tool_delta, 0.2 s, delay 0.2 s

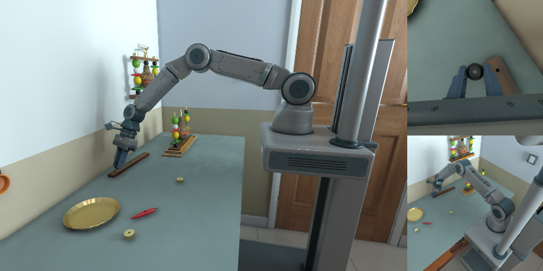R -355 371 820, -28 91 -32, -75 0 66, 25. Base. Camera 434, 0 28 96, 100 -1 0

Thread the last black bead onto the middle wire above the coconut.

R440487386501500500494 B500500500
